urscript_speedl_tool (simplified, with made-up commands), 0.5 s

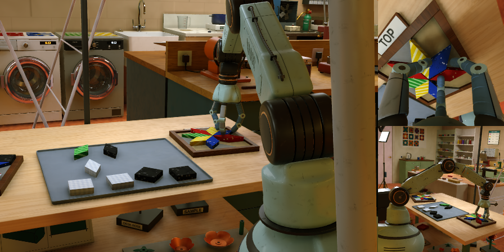R 135 422 1404, 0 100 -1, 69 -1 -72, 42, tips 0 -29 147, 25 14 147, -25 14 146. Base. Camera 1314, 1 29 96, 100 -4 0

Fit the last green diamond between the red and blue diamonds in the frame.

speedl(in_tool([-0.079, -0.029, -0.055, 0.00, 0.00, -0.10]), a=5)
rq_move(177)
set_thumb([0.000, -0.002, 0.001])
set_index([0.000, 0.000, 0.000])
set_middle([0.000, 0.000, 0.000])
set_base([0.000, 0.000, 0.000])
